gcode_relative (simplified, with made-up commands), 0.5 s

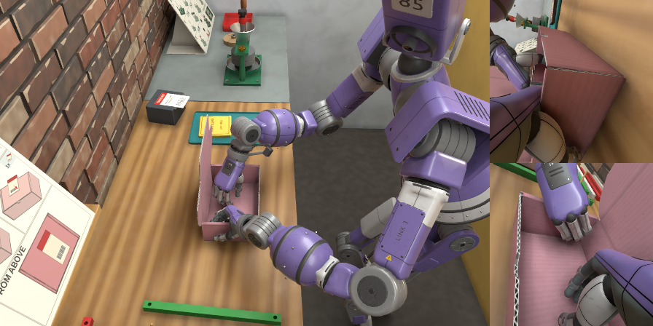R 493 -26 800, -7 -9 -99, 60 79 -12, 23, tips 15 28 124, 21 66 125, 4 66 125, -12 66 122. L 526 114 805, 69 2 -73, -5 100 -1, 5, tips 12 -32 124, 21 -52 124, 4 -52 126, -12 -53 122. Base. Camera 410 826 1752, 4 -73 -69, -100 -4 -1

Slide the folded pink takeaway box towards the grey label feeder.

T1 G91 G1 X0.0 Y0.0 Z0.0 A0.0 B0.0 C0.0 S24.8
T2 G91 G1 X0.0 Y0.0 Z0.0 A0.0 B0.0 C0.0 S0.0
M100 (base) 14.6 -2.4 0.0
